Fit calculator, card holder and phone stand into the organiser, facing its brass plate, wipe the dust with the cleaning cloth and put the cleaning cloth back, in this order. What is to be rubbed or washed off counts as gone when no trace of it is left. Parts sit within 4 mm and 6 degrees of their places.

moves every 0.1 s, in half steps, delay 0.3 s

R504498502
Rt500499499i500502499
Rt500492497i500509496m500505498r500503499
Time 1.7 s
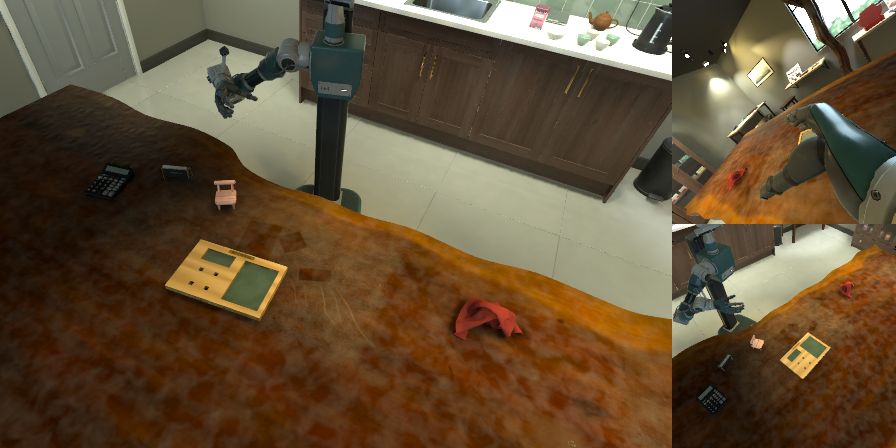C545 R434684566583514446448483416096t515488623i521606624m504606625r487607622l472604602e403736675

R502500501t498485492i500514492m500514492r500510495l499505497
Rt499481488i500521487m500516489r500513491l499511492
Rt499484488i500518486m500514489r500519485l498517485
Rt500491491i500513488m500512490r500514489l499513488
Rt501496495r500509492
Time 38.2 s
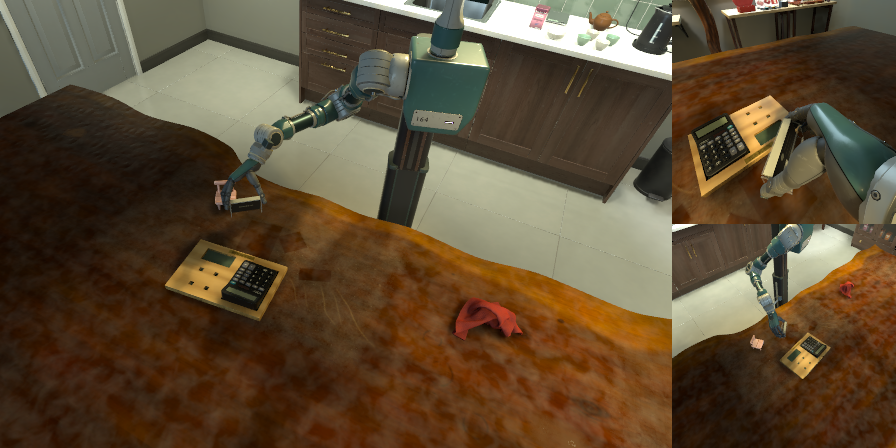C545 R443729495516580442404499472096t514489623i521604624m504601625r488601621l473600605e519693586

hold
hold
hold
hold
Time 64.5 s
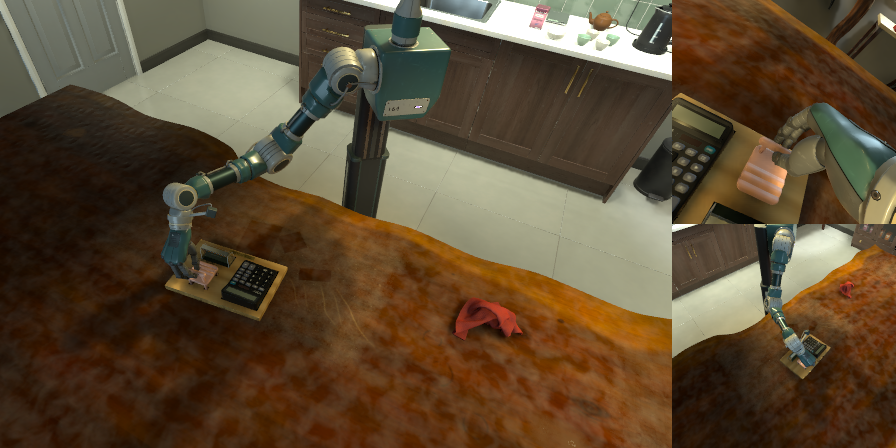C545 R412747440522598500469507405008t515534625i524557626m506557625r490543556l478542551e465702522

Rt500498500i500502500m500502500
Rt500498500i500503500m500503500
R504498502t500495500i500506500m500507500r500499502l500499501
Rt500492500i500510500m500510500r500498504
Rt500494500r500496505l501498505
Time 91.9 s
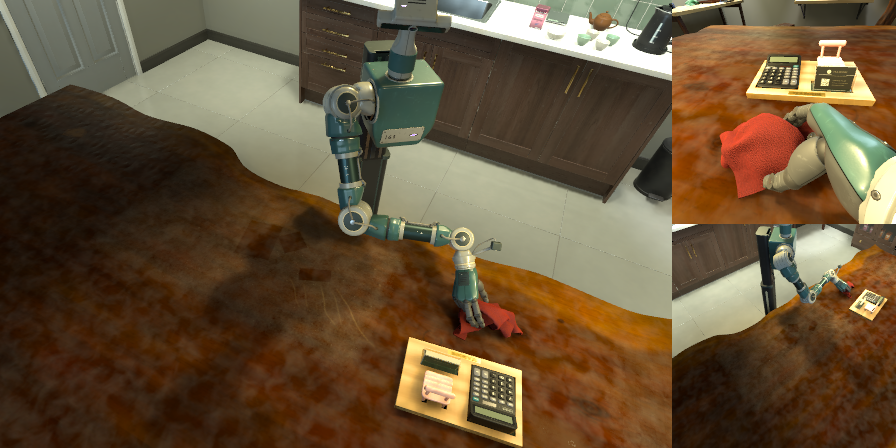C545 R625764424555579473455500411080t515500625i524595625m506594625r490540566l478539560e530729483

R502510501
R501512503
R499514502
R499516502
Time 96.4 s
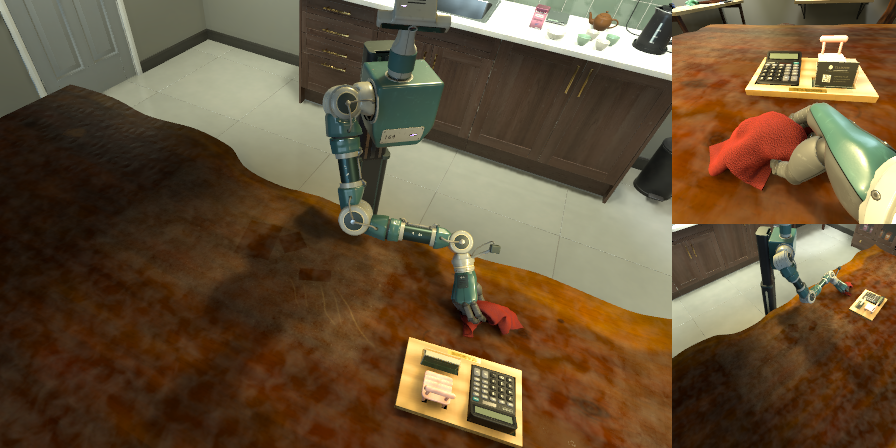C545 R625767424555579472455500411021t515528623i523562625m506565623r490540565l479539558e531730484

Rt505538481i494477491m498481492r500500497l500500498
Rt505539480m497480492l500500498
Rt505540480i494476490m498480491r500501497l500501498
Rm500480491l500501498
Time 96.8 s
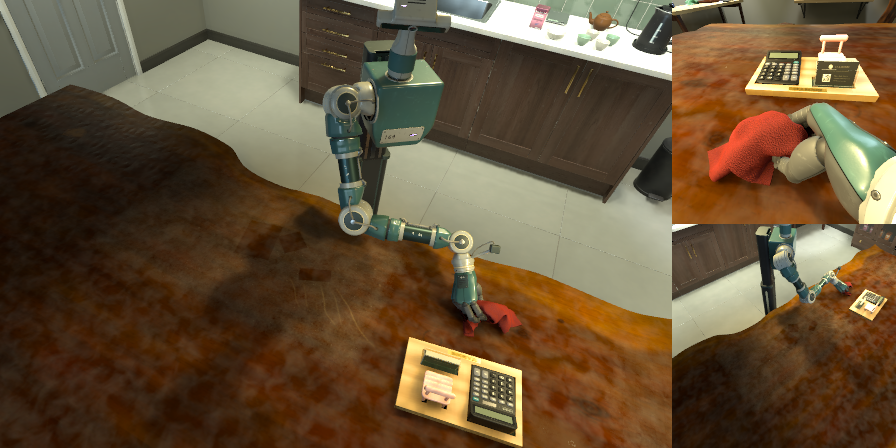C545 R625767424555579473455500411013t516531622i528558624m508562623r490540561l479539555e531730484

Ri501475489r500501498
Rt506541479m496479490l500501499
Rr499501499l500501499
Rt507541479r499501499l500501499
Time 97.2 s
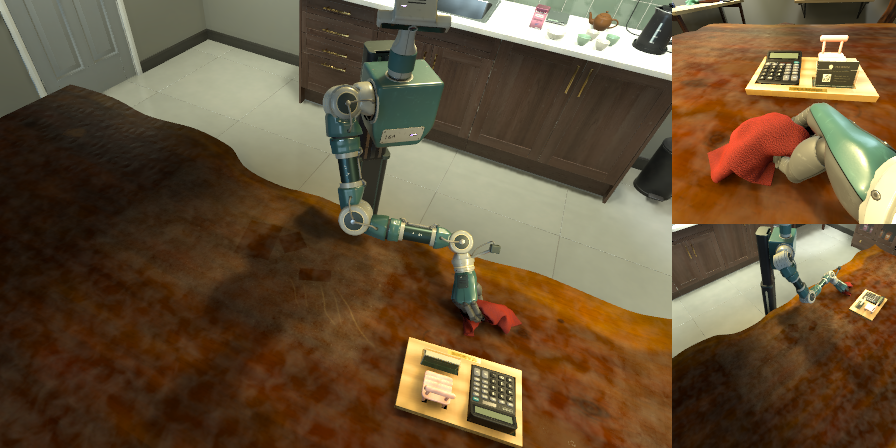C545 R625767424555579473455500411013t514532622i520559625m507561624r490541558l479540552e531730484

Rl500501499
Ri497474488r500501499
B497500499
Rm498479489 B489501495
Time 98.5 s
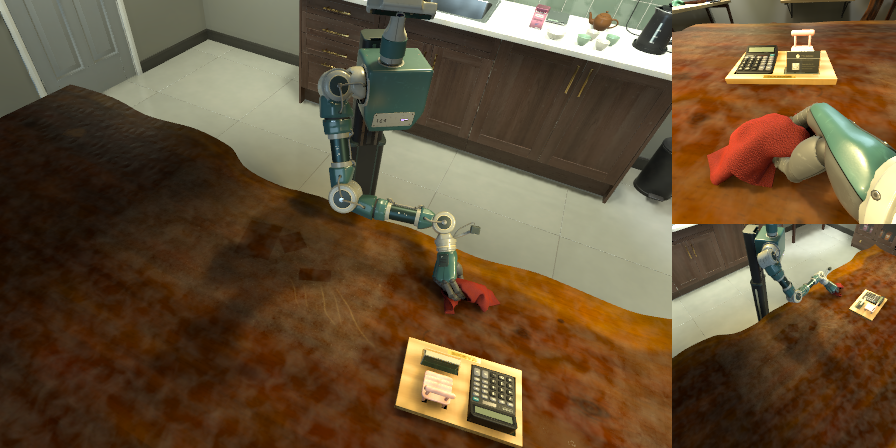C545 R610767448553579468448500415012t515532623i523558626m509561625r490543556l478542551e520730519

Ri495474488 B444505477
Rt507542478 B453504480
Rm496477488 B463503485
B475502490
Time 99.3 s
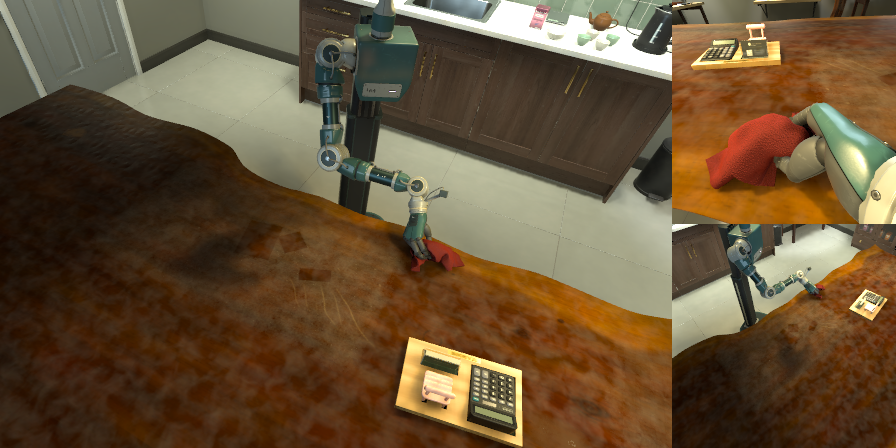C545 R593766483549579462439500421012t513532622i524558626m508561625r490543556l478542551e513730560

hold
R499504502499500502500
hold
hold
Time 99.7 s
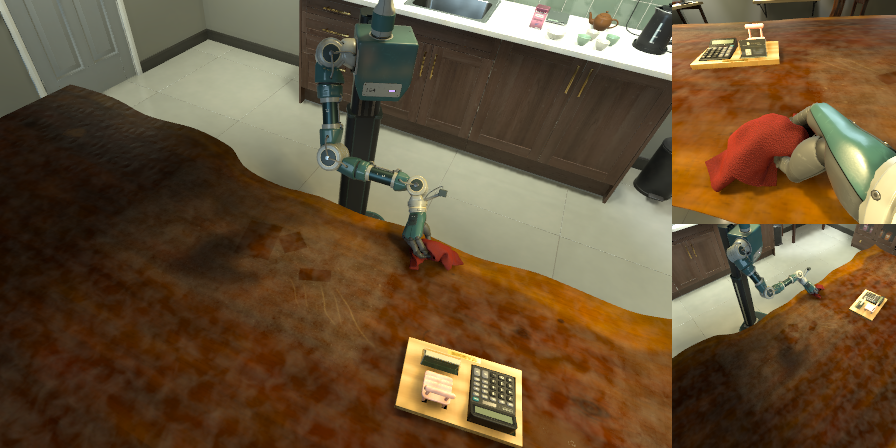C545 R593766482549579463439501421012t513532622i524558626m507561625r490543556l478542551e513730560

R502500501500500500500
R502498501e512510518
Re521518533
hold
R501500503e511506516
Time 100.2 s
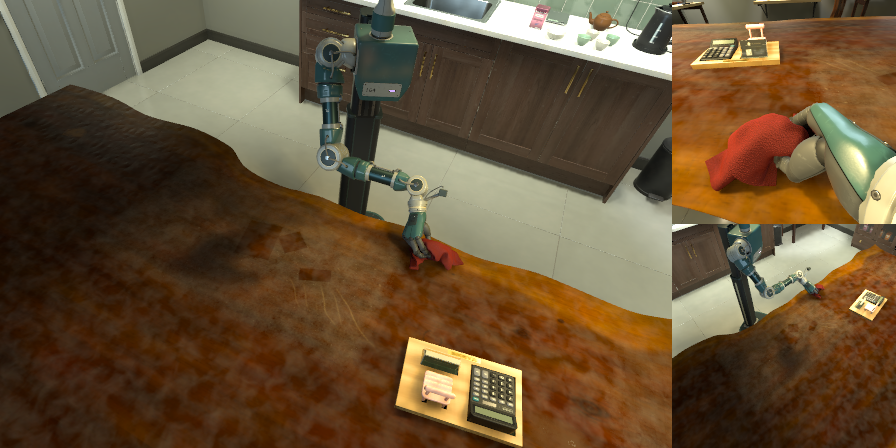C545 R593766482549579463439500421012t513532622i524558626m507561625r490543556l478542551e513729560

hold
hold
hold
R498500506
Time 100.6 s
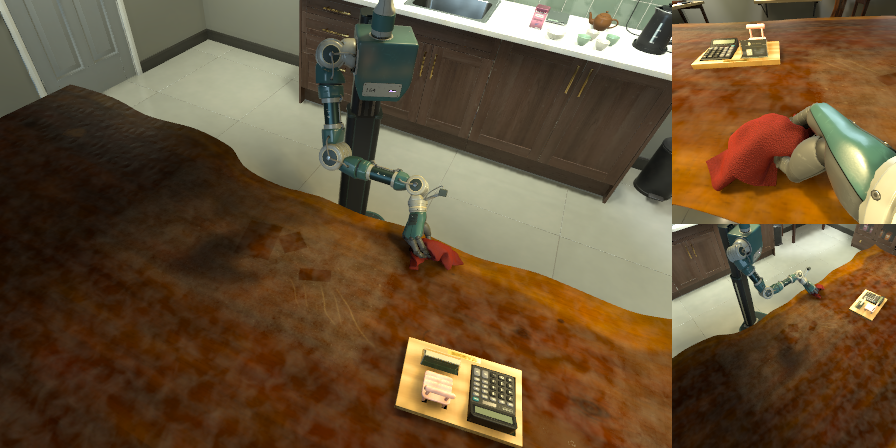C545 R593766482549579463439501421012t513532622i524558626m507561625r490543556l478542551e515732565

R483502519498496499500
R462504533497492501500
R434506546499488502500
R412506551500488500500
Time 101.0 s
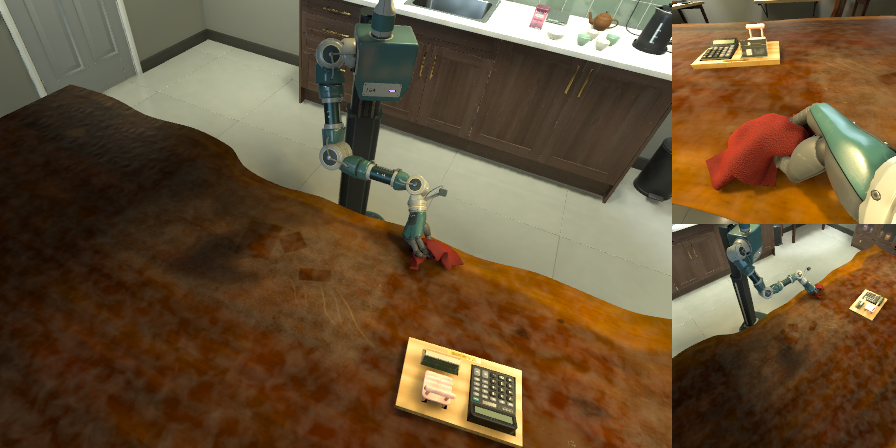C545 R593766483549579463439501421012t513532622i524558626m507561625r490543556l478542551e515732565

R398506554502488501500
R393506556502488501500
R391508555502488501500
R390508557502490501500i495474487
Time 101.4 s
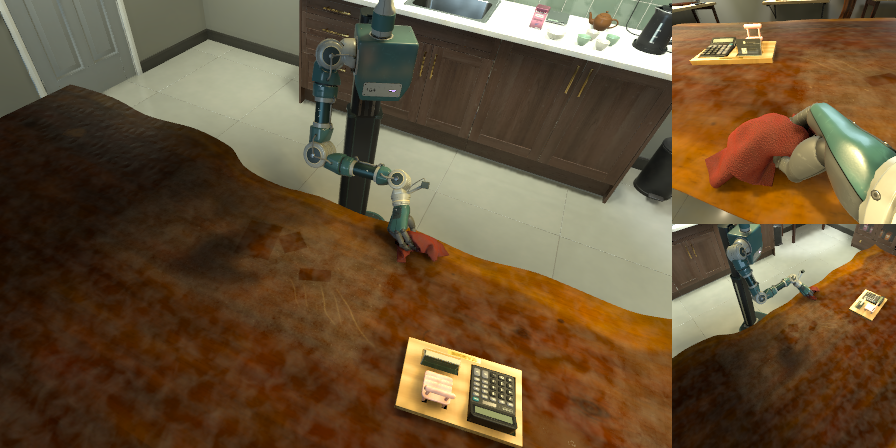C545 R576766493552578467447499415012t514532623i524558626m507561625r490543556l478542551e495736574

R392508558502492501500
R392508558502494501500
R393508556
R392508558502502501500
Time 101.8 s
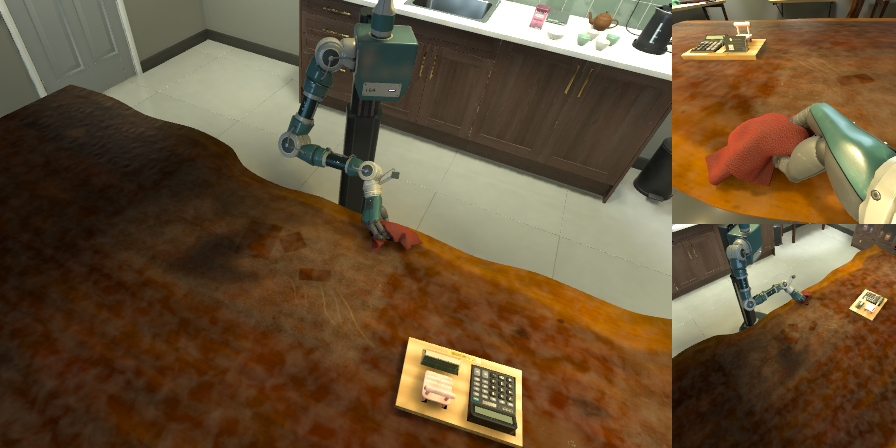C545 R557766502554579470452499412012t514531623i523557626m507560625r490543556l478542551e477734582

R394508559503512499500
R393506561503522499500
R394506559502528501500
R394506559502530501500
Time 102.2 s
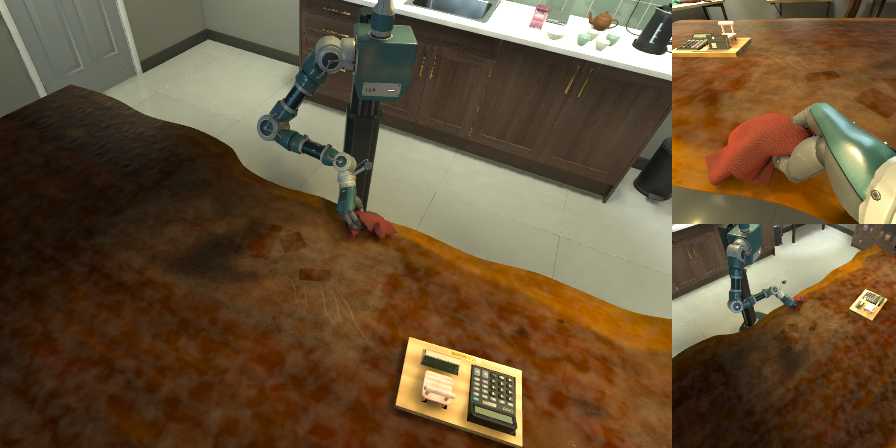C545 R536766513554578470453499412012t515531623i523557626m507560625r490543556l478542551e456726595

R399506557502534501500
R402506556500538500500
R408506552500542500500
R411506551502544501500m497477488
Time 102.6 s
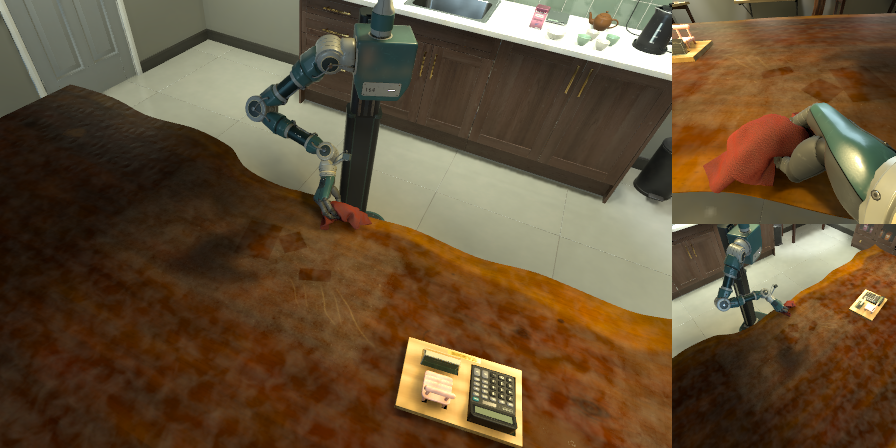C545 R512765526547578460435500424012t512532623i523557626m507561625r490543556l478542551e442713614

R414506548502544501500t510542478
R417506547500544500500
R419504546499544502500m495476487
R422504545501542503500i494474488
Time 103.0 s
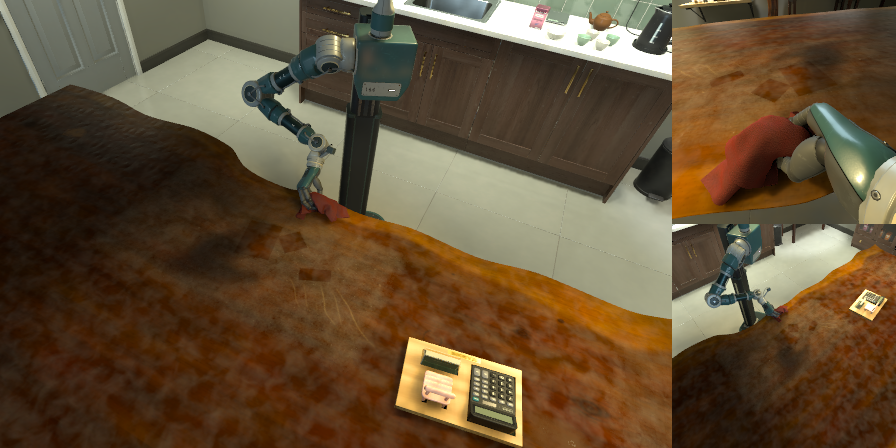C545 R496765534537578450419500441011t510533622i523557626m509561626r490543556l478542551e439708623

R425506542501542503500
R426506540500544500500t513541478m495475486
R426504540500544500500m495474486
R425504542502544501500
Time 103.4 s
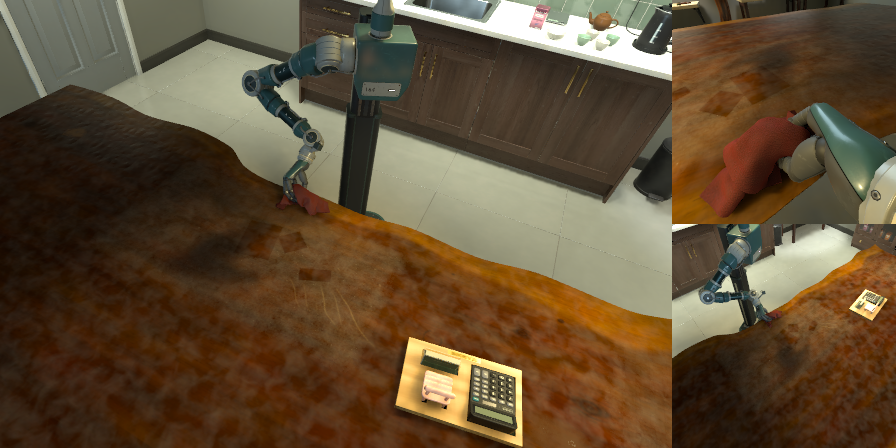C545 R480765543522579442406500465010t507534622i525556626m510562626r490543556l478542551e439702633

R423506543501544503500t515541479
R418506543501544503500
R415506546502544501500
R412506547502544501500i493476488
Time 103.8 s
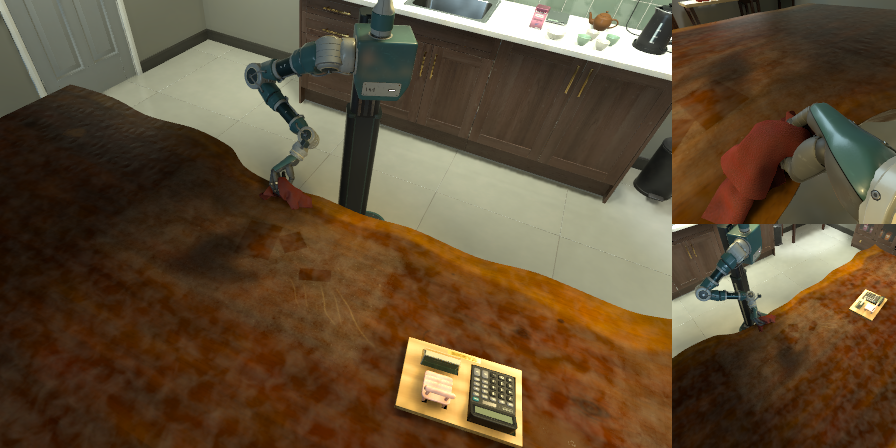C545 R462765551503578438400501496008t504535621i525554626m508562626r490543556l478542551e441698642

R412506547500544500500
R409506548499544502500t518540480
R404506550501544503500
R398506554502542501500m497473485
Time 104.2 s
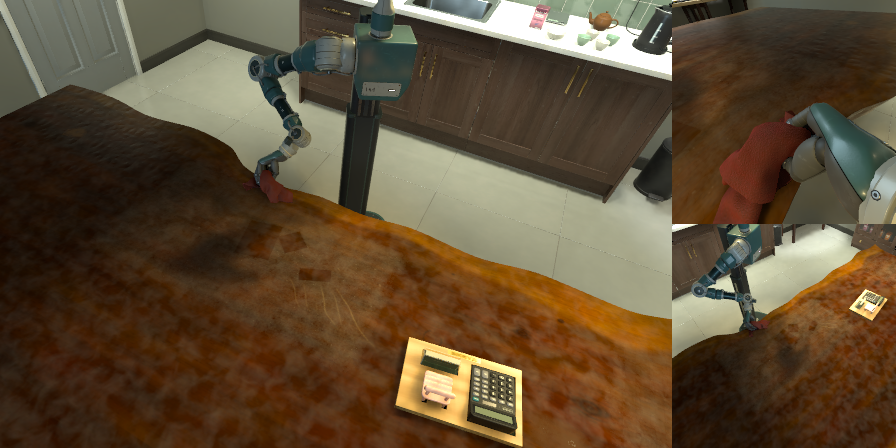C545 R445764560486579440403501524006t501536620i524554626m508562627r490543556l478542551e444695650

R396506555502540501500i494476488
R395506557502538501500
R394506554502536501500
R394506554502532501500
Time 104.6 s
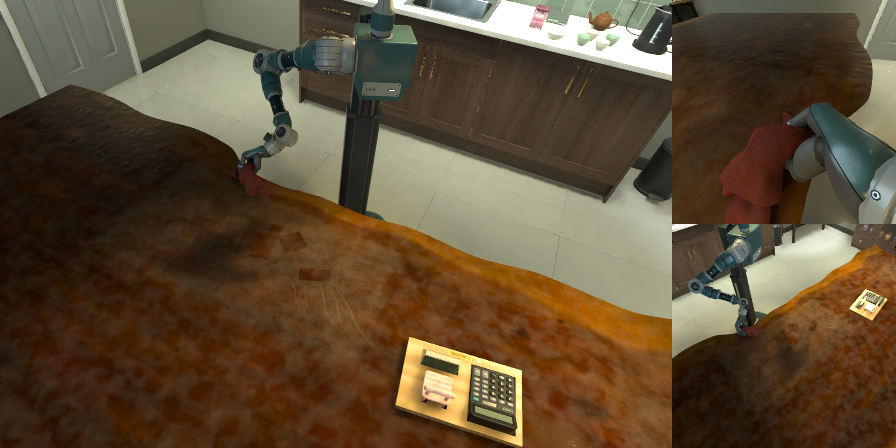C545 R424764570471579446413501549004t498538619i524553625m508562627r490543556l478542551e447692656

R393504556501530503500m497473485
R393504556501528503500
R393504556501526503500
R394504554502524501500t523537482
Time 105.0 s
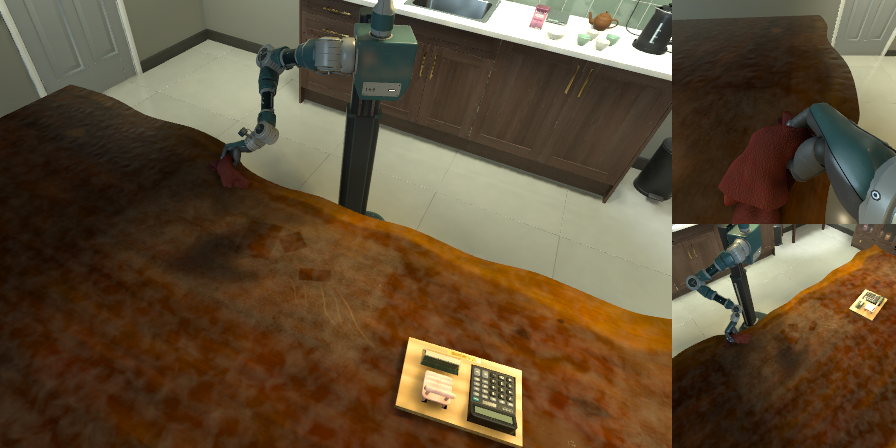C545 R406764580461579452423501564003t496539619i523552625m508562627r490543556l478542551e449691659

R393504556502522501500i494477488m496472484
R396504555501520503500
R401502553501518503500
R412502547501516503500
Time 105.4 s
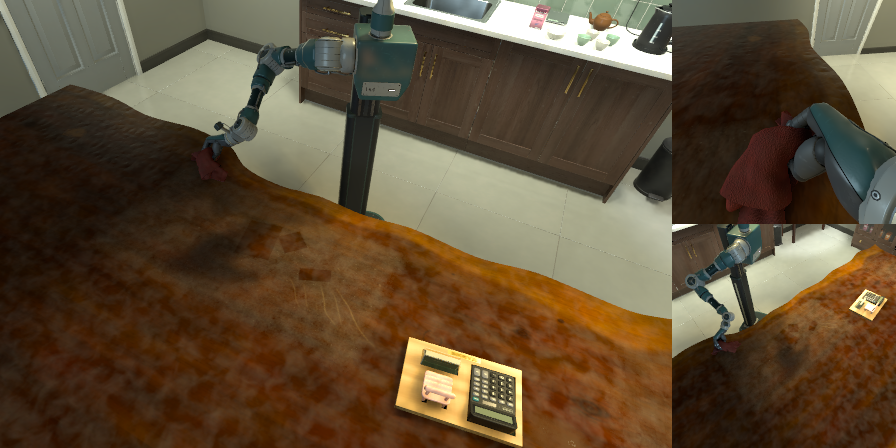C545 R381763592454579460435501576001t495540618i523551625m508562627r490543556l478542551e450690660

R430502535501514503500t524537482
R455502524501510503500
R477502512
Rm495472484
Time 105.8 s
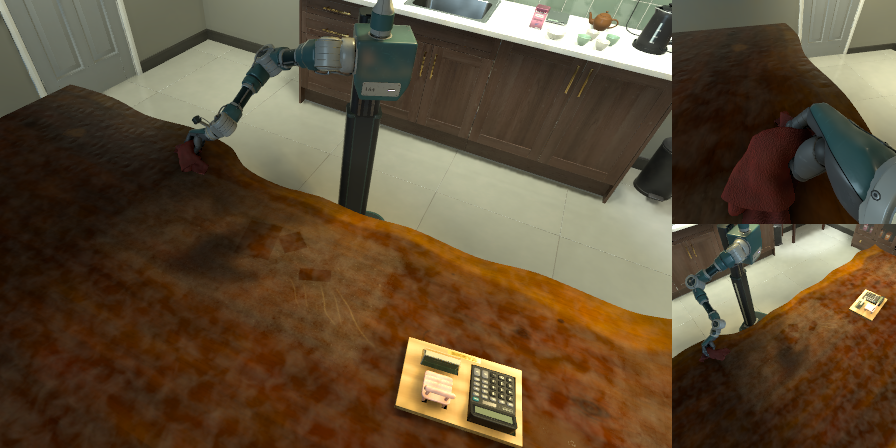C545 R364763602450579464443501582001t494540618i524550625m509562627r490543556l478542551e448691657

hold
hold
Re495498496
hold
R494504489501500503500
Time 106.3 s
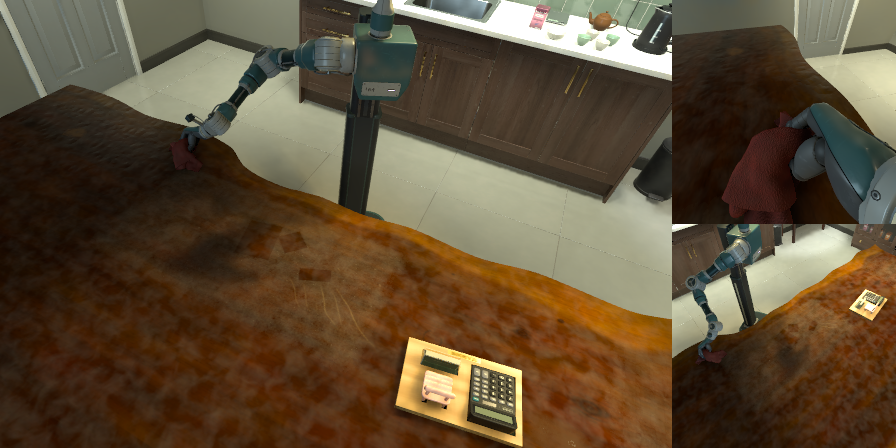C545 R361763603449579465444501583000t494541618i524550625m509562627r490543556l478542551e447691656

R485504469501496503500
R477502442501490503500
R476502420501484503500
R508502416501484503500
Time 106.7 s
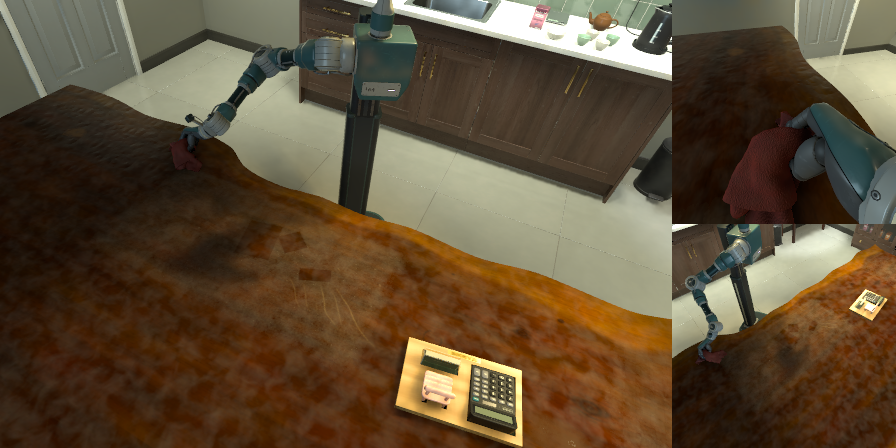C545 R360763602449579465444500583000t494541617i524550625m509562627r490543556l478542551e446690656

R558502427499484502500
R596502439499484502500i493477488m495471484
R609502445500484500500
R606504446500482500500
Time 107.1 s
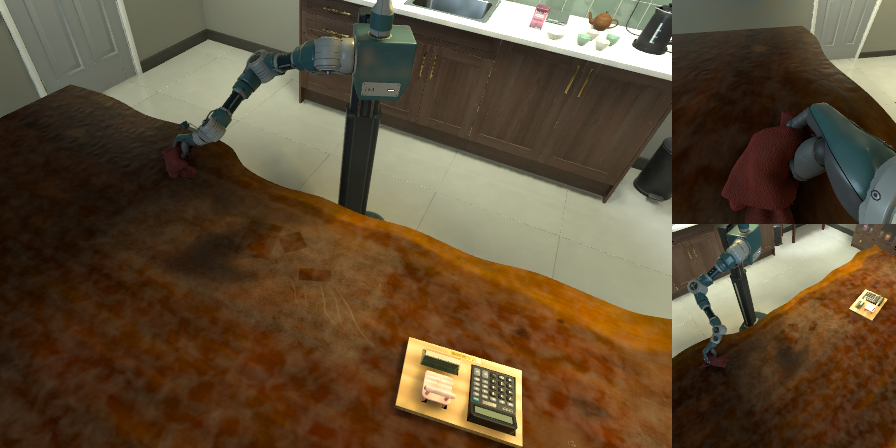C545 R361763586453579460435499576001t495540618i524551625m509562627r490543556l478542551e443694649

R606504446500480500500t523538481
R607504444497480501500
R607506444498478499500
R607506444498476499500
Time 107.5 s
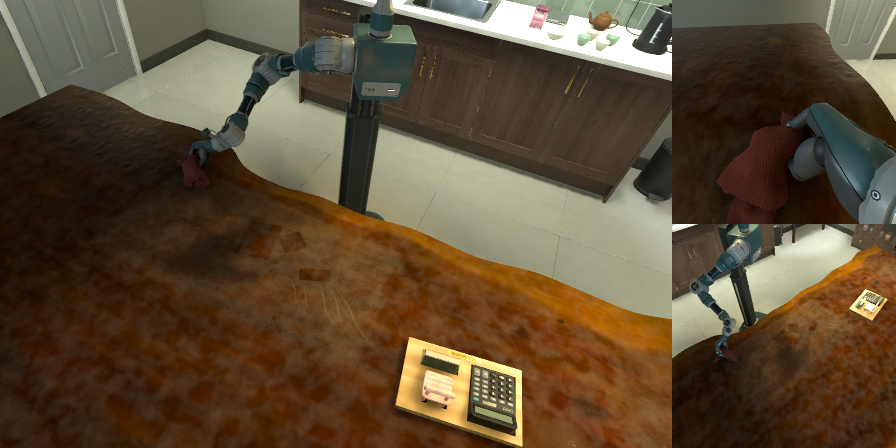C545 R382763576458579455426499567003t497539619i525551626m509562628r490543556l478542551e448698652

R606504446500474500500
R607504444500470500500t522540480
R607506444500468500500
R607506444498468499500
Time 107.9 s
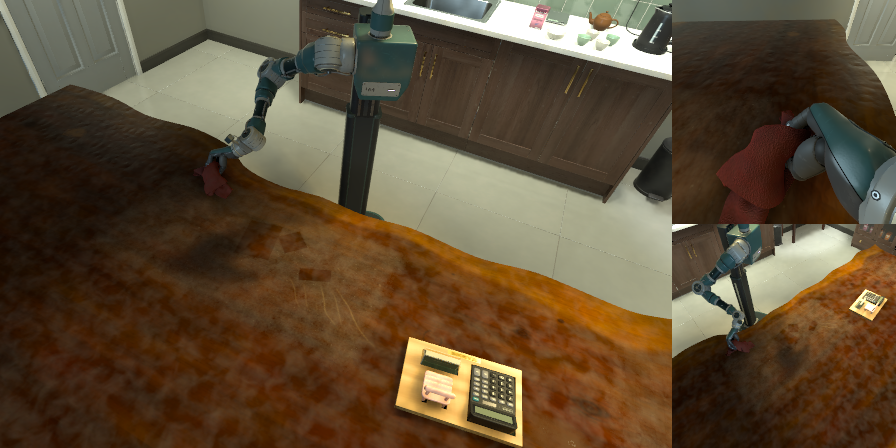C545 R402764565466579449417499555004t498538620i525551626m509562628r490543556l478542551e452703653

R606506446498466499500
R604506445500464500500t521542478
R604506445500460500500
R604504445501460498500
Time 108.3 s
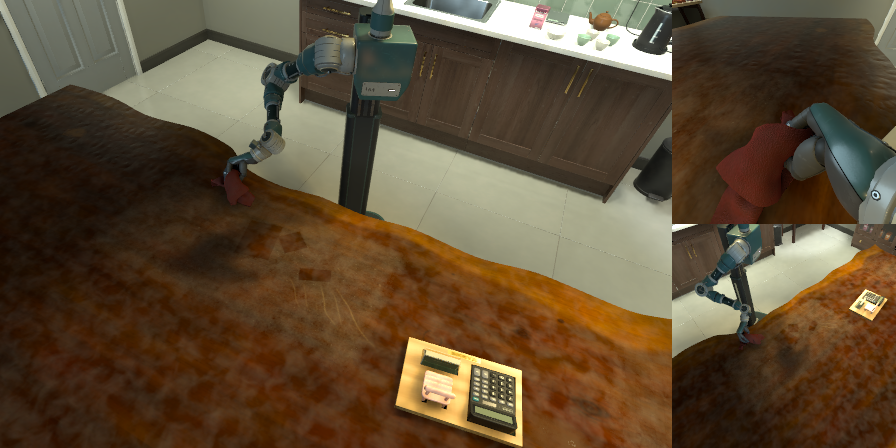C545 R423764554477579443407499536005t499536621i525552626m509562628r490543556l478542551e455707651

R603506449499458497500
R601506448499458497500
R598504449500458500500
R597504448500458500500
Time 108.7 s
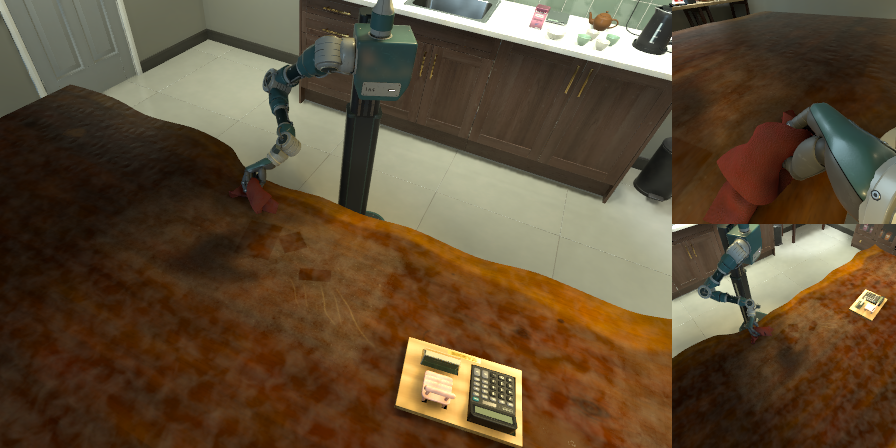C545 R444764543492579439401499511007t501535622i525552626m508561627r490543556l478542551e456711648

R594506449501458498500t518545476
R591506452501458498500m496472484
R591504452501456498500
R593504451500456500500
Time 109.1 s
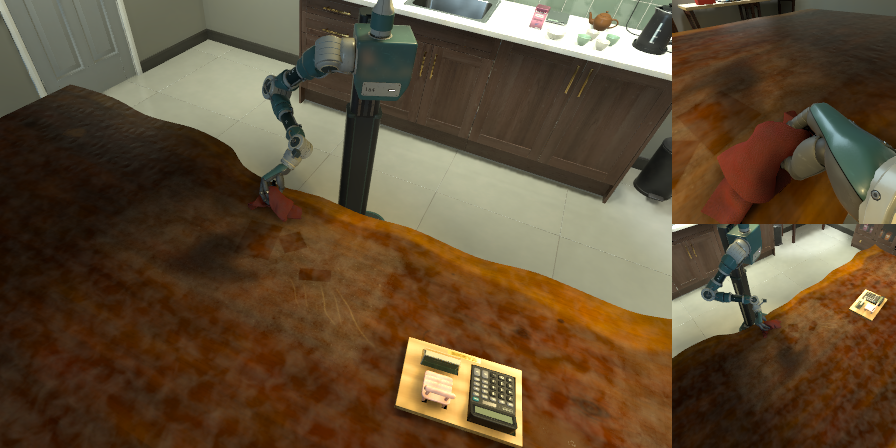C545 R463765533509579439401499484008t503533623i525552626m508561627r490543556l478542551e455715642

R596504450500458500500i492475487
R597504448501458498500
R599504447501456498500
R600504445500456500500t515548474
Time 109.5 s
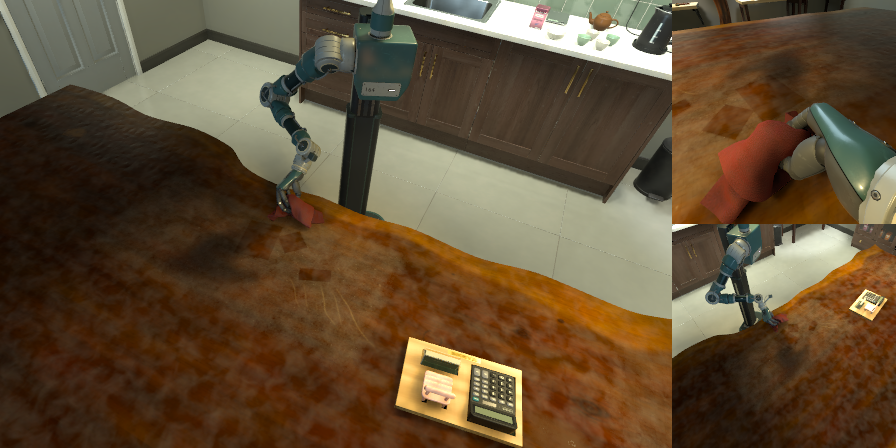C545 R478765525523579443408499460008t505532623i525552626m508560627r490543556l478542551e454717636

R604504445500458500500
R606504446501460498500
R606504446503462499500
R606504446502464501500
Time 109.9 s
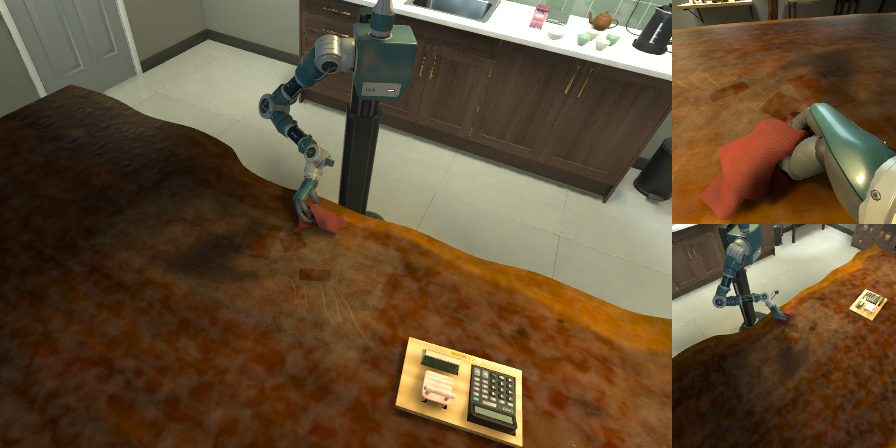C545 R501765513539579453425499434009t507531624i524552626m507559626r490543556l478542551e455724621

R607504444500466500500t513549473
R607504444500466500500
R607504444501468498500
R607504444502470501500m497475486
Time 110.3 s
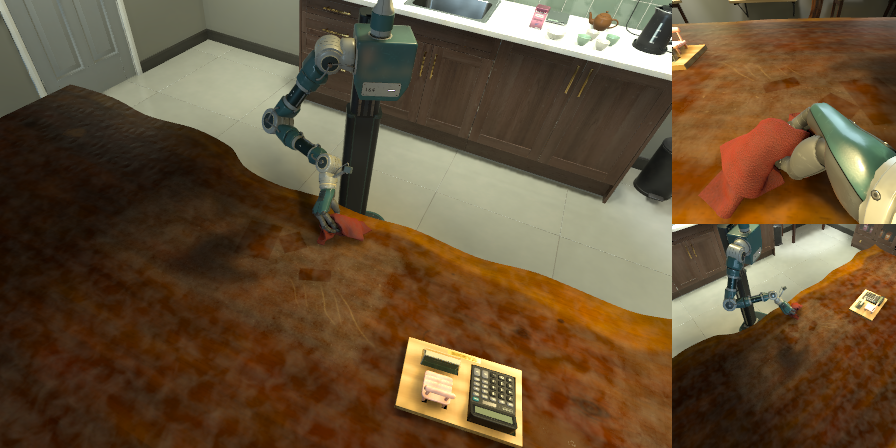C545 R521765503549579464442499419010t509530624i524552626m507558626r490543556l478542551e461730605

R608504447502474501500i492474487
R608504447502476501500
R608504447500476500500
R608504447500478500500t510551472
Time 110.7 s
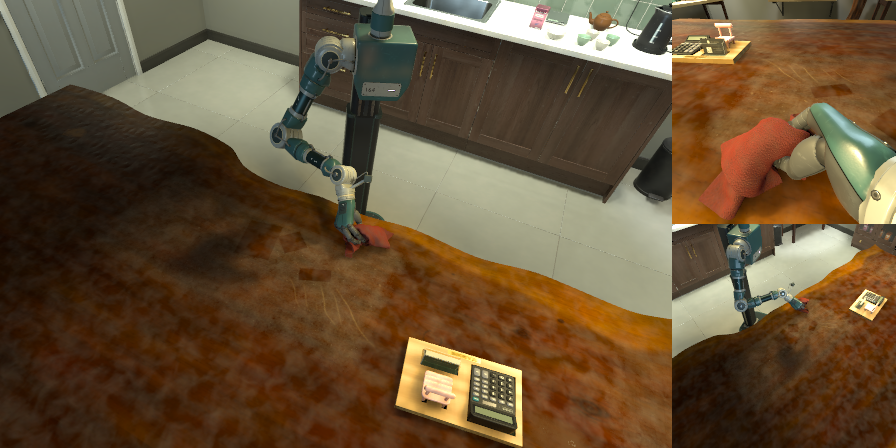C545 R542766491555579474458499409010t511529625i524553626m507557625r490543556l478542551e471734588

R608502447500480500500
R605502449502480501500
R597502453502482501500t509552472
R578502462500486500500
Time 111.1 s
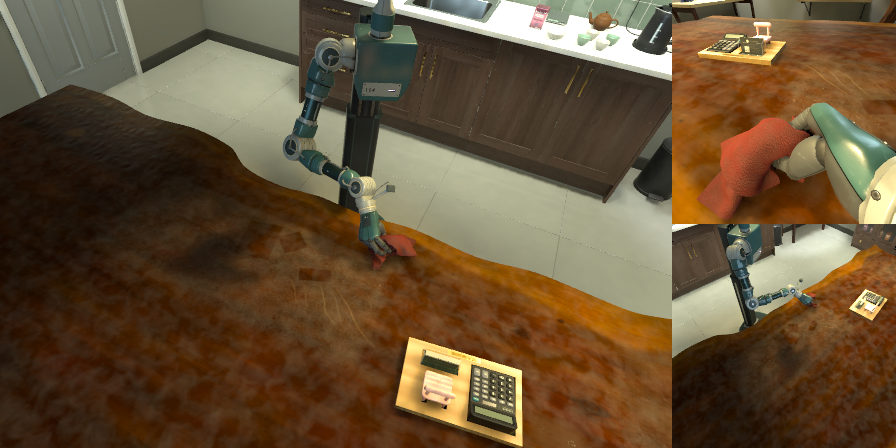C545 R563766481558579482471499404011t512528625i525552626m507556625r490543556l478542551e486734573

R559502473500490500500
R537502485
R518502495500496500500
R506504501
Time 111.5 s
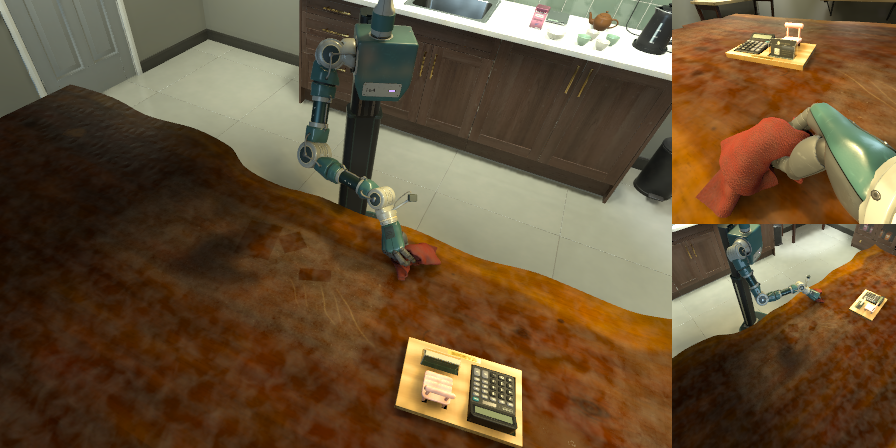C545 R579766472560579487480500402011t513528625i525552626m506555625r490543556l478542551e498731562

hold
hold
Re493494491
Re481484479
